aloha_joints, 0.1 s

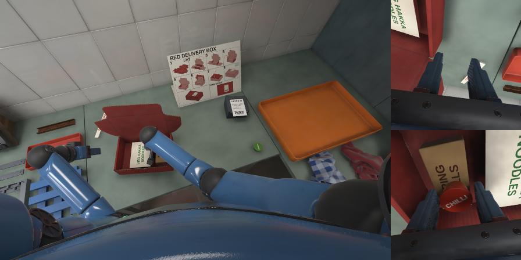R joints -46 26 60 -7 -79 48, 468 149 52, 18 0 -98, 0 100 0, 55. L joints 44 0 111 24 -98 -35, 426 420 160, 42 -16 -89, 0 98 -18, 40. Torso joints 780. Base. Head -5 61. Camera 96 -5 888, 49 -4 -87, -8 -100 0
[0.762, 0.002, 1.932, 0.424, -1.705, -0.619, 0.43, -0.807, 0.449, 1.045, -0.130, -1.372, 0.829, 0.58, 0.780, 0.000, 0.000, 0.000, -0.079, 1.061]

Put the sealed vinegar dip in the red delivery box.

[0.762, 0.002, 1.932, 0.424, -1.705, -0.619, 0.43, -0.808, 0.441, 1.068, -0.130, -1.388, 0.828, 0.65, 0.780, 0.000, 0.000, 0.000, -0.079, 1.061]
